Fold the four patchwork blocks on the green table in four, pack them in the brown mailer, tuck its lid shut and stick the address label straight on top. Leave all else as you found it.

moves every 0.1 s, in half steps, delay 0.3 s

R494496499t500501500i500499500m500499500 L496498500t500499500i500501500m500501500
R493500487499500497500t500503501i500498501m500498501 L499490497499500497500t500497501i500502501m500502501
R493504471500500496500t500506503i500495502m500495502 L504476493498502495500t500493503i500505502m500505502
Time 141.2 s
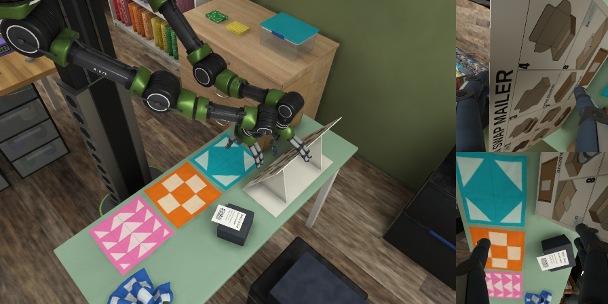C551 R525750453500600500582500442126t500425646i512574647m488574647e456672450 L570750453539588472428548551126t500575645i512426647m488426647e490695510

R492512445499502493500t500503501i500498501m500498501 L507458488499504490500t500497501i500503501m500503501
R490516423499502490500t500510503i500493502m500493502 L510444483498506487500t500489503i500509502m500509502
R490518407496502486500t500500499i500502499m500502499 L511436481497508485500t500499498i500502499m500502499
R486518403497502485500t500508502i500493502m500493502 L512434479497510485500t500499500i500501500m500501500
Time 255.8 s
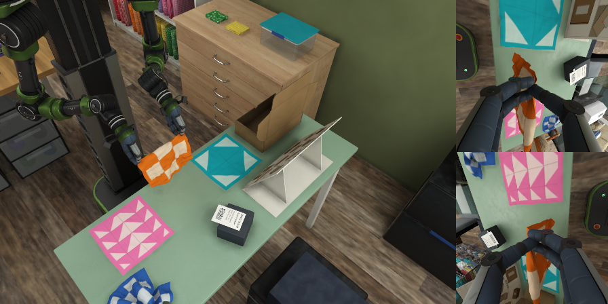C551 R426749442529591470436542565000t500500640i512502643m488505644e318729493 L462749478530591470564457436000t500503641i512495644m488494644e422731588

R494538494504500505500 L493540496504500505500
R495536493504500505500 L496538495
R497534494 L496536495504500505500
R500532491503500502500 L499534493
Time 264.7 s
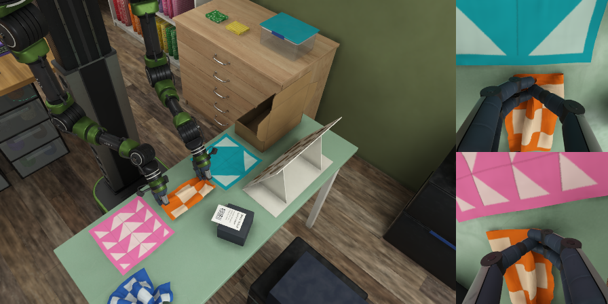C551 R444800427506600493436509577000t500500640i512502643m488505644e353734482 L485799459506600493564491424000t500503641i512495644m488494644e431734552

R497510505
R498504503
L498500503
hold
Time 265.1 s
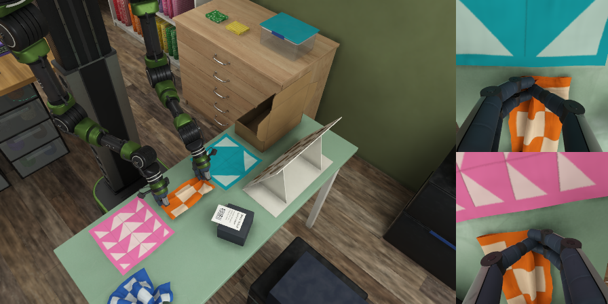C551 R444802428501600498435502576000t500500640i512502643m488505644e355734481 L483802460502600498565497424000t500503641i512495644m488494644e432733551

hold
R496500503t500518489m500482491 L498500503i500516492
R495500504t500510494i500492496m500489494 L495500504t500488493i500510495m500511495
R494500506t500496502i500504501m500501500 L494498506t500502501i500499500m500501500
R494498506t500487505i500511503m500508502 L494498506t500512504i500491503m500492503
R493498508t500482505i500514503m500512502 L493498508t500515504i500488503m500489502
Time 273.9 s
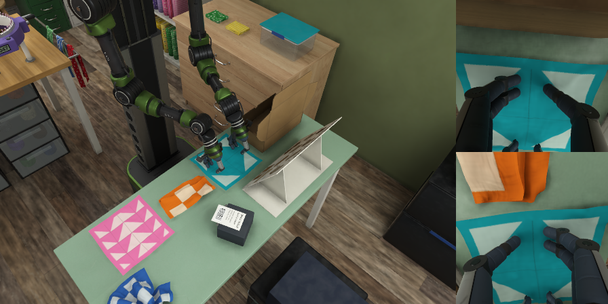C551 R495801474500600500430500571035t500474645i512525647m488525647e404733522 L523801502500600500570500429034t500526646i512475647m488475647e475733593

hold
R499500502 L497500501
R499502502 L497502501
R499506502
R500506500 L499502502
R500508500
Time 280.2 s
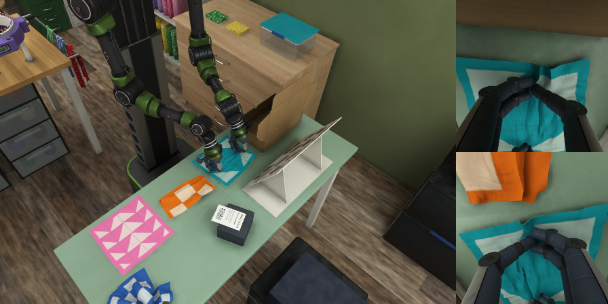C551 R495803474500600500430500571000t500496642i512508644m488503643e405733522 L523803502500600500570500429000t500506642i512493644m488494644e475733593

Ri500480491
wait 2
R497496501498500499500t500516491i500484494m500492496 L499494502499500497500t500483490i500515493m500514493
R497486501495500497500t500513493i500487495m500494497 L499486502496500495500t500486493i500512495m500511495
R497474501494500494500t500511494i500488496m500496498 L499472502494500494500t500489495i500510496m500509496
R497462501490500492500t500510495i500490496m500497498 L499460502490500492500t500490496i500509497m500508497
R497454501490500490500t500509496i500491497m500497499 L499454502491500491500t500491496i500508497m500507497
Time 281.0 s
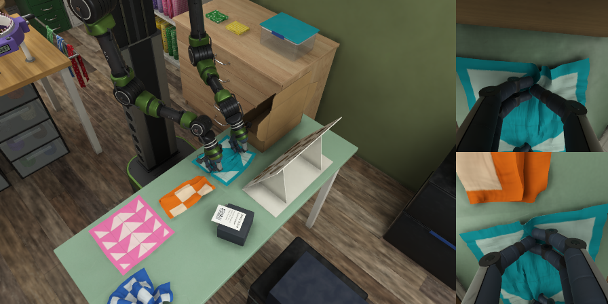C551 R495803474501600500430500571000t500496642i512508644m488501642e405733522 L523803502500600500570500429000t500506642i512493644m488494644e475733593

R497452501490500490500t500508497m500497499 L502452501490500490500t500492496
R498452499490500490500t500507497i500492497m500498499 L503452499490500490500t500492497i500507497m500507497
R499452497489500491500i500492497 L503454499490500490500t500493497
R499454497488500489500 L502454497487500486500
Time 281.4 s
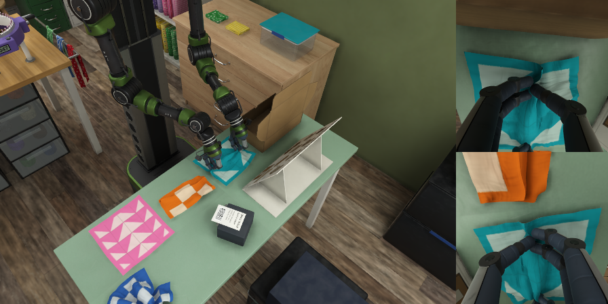C551 R495798474504600496430506571000t500496642i512508645m488502643e401734523 L523798502504600496570494429000t500506642i512493645m488494645e474734596

R500454496484500487500m500497499 L504454497485500485500
R500454496484500484500 L504454497484500484500
R503456495482502483500 L505454496482500483500
R507456492481500480500 L506456494482500483500m500506498
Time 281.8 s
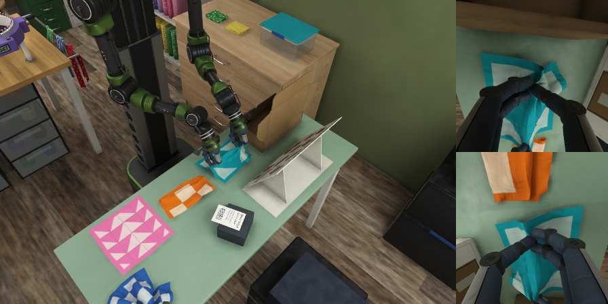C551 R495791473509599490430514570000t500496642i512508645m488503643e398734525 L524790502510599490570486430000t500506642i512493645m488494645e472734599

R508456490482500483500t500506497 L508458490483500481500
R508458490482500483500m500498499 L509458489482500483500
R509462489484500484500 L509462489484500484500
R505470491487500486500 L508468493487500486500
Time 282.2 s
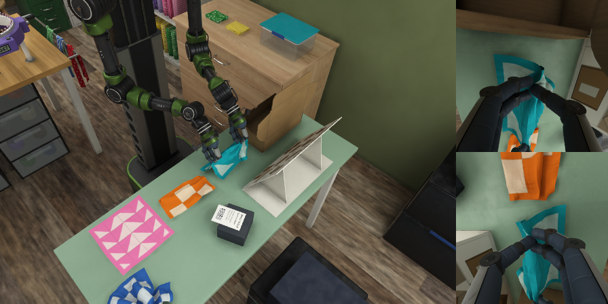C551 R496783472518596481432527569000t500496642i512508645m488503644e393734527 L525783501519596481568473431000t500506642i512493645m488494645e470734604

R505474491490500490500 L507474492490500490500
hold
Li500506498
R500496500498500499500
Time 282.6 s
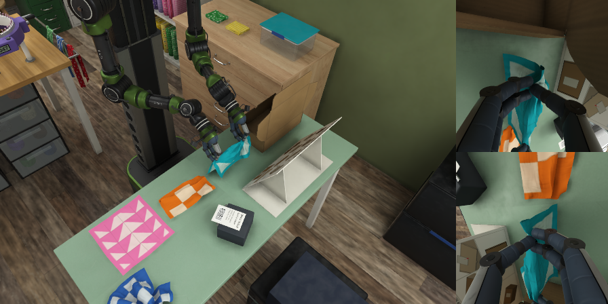C551 R497777470527592473435538566000t500496642i512508645m488503644e390734528 L527777499527592473565462434000t500506642i512493645m488494645e469734606

L501498503498500499500
hold
Lt500493497i500507497
L499498502
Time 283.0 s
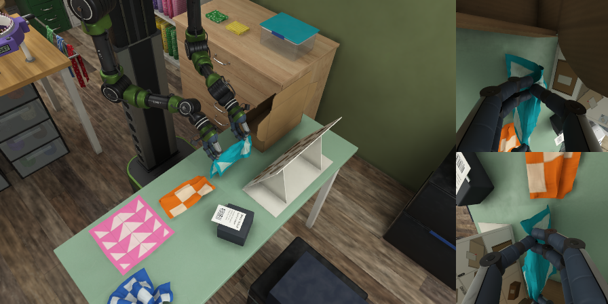C551 R498775469529591470436542565000t500496642i512508645m488503644e390734529 L527775498529591470564458435000t500506642i512493645m488494645e469734607

hold
hold
R494502506 L494500506
R490504510 L490504510
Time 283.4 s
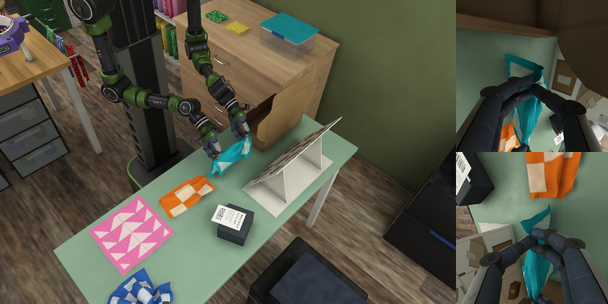C551 R498775469529591470436542565000t500496642i512508645m488503644e390734529 L527775498530591470564458436000t500506643i512493645m488494645e469734607

R483508518 L483508518
R478510522 L479510525
R474512527 L475512528
R474514527 L475512528
R474516527498500499500 L475516528499500497500
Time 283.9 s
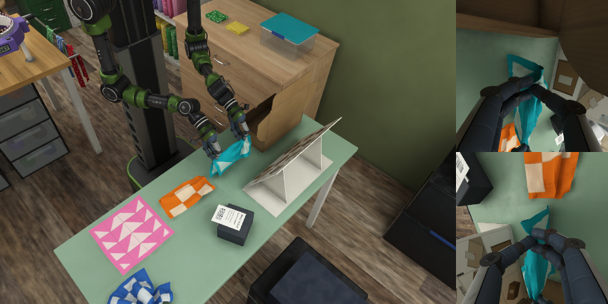C551 R497776470529591470436542565000t500496642i512508645m488503644e389734529 L526776499530591470564458436000t500506643i512493645m488494645e469734608

R474516527 L476516526
R475516525497500496500 L474518527497500496500
R475518525496500495500 L475516525496500495500
R475518525496500495500 L474518527496500495500
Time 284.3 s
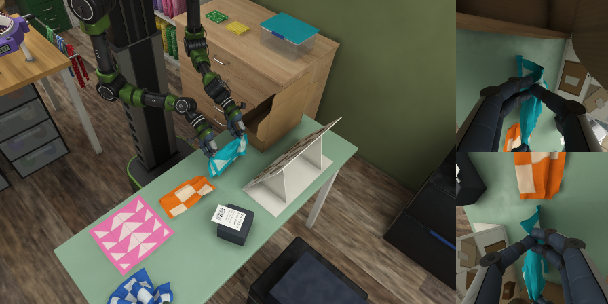C551 R493778474529591470436542565000t500496642i512508645m488503644e384734531 L523778503530591470564458436000t500506643i512493645m488494645e467734613

R474520527494500494500 L476518526496500495500
R475520525494500494500 L476522526494500494500
R475524525492500493500 L477522524492500493500
R477524524491500491500 L476524526490500492500
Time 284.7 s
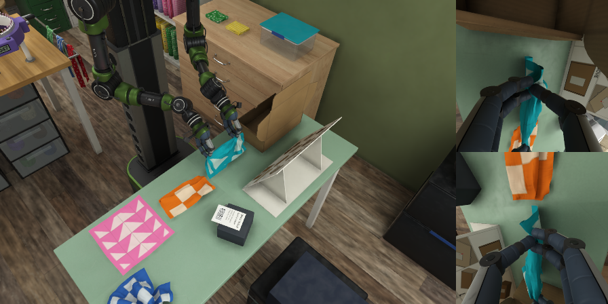C551 R489781478531590468437544564000t500496642i512508645m488503644e378733532 L519781507532589468563455436000t500506643i512493645m488494645e466733619

R476526523490500490500 L476524526490500490500
R476526523488500489500 L477526524488500489500
R476526523488500489500 L476526523488500489500
R477526524488500489500 L478526522488500489500
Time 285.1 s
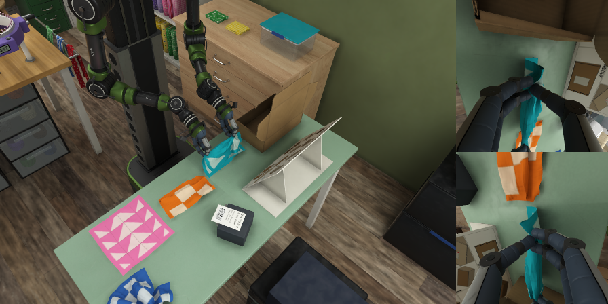C551 R486784482534587465439549562000t500496642i512508645m488503644e373732532 L515784511535587465561451438000t500506643i512493645m488494645e465732624

R478526522488500489500 L478528522488500489500
R478528522486500488500 L478528522487500486500
R479528521486500488500 L478528522487500486500
R479528521487500486500 L478528522487500486500
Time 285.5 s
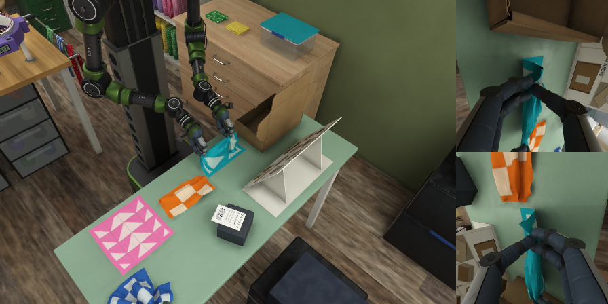C551 R482789485539582459442557559000t500496642i512508645m488503644e368731532 L512788514540582460558443441000t500506643i512493645m488494645e466731629

R479528521485498485500 L479526521484500487500
R480526519487498486500 L480526519484500487500
R481524517486498488500 L483524518486500488500
R485520515490500490500 L485520515490502490500
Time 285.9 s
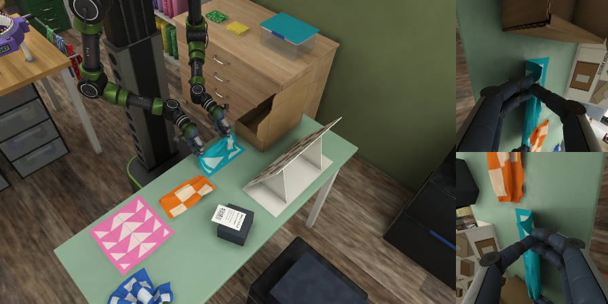C551 R479793489545577454447564555000t500496642i512508645m488503644e365730530 L509793517546576455553435446000t500506643i512493645m488494645e468730632

R489516512491500491500 L489516512490502492500
R493510508 L493510508
hold
R499502502498500499500
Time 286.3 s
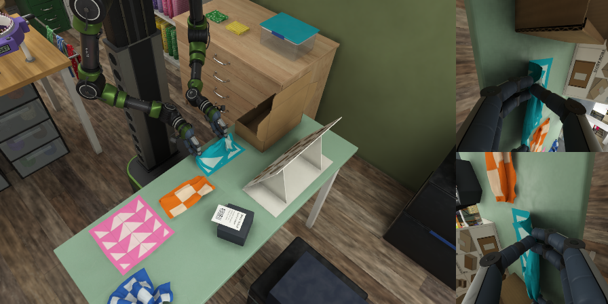C551 R477797491550570449451572549000t500496642i512508645m488503644e364730528 L506797520551569449549428451000t500506643i512493645m488494645e470730633

hold
hold
hold
R496498503t500505498i500493498 L498498503t500494498i500506498
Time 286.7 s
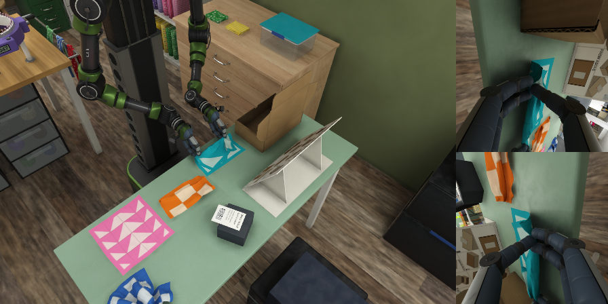C551 R476798492552567447453574548000t500496642i512508645m488503644e364730527 L505798521552567447547426452000t500506643i512493645m488494645e471730633

R494498503t500499500i500498499m500503501 L497498505t500500501i500501499m500501499
R493496505t500492503i500503501m500508503 L494498506t500506502i500496501m500495501
R493496505t500489503i500506501m500510503 L494498506501498498500t500509502i500493501m500493501
R494496506t500488502i500508501m500512502 L494496506t500511502i500491501m500490502
R494496506t500494501i500505501m500506501 L494496506t500506501i500494501m500494501
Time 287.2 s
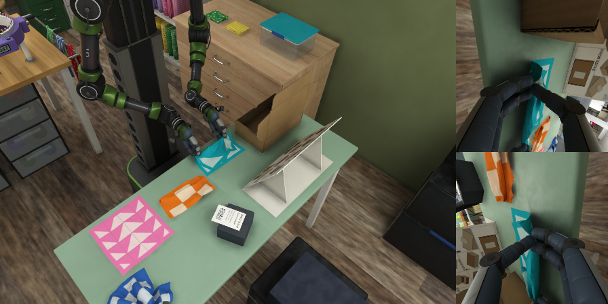C551 R476798492552567447453574548000t500496643i512508645m488504644e364730527 L505798521552567447547426452000t500506643i512493646m488493645e471730633

R493496505t500495500i500506500m500506500 L493496508500500500500t500505500i500494500m500495500
R493496505t500497500i500504500 Lt500503500m500497500
L497498505
L498498503
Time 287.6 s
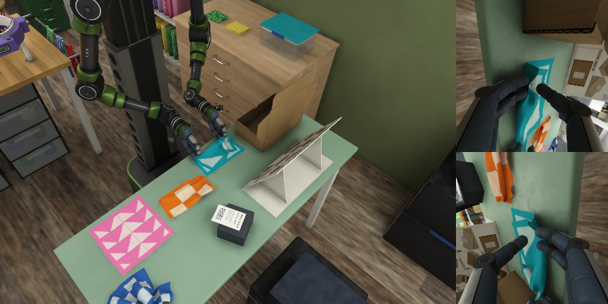C551 R475798493552567447453574548014t500484645i512514646m488515646e363730526 L504797522553567447547426452014t500516645i512486646m488485647e472730634

hold
hold
hold
R493494505503500504500t500498500i500501500m500501500 L494492506503500504500t500502500i500499500m500498500
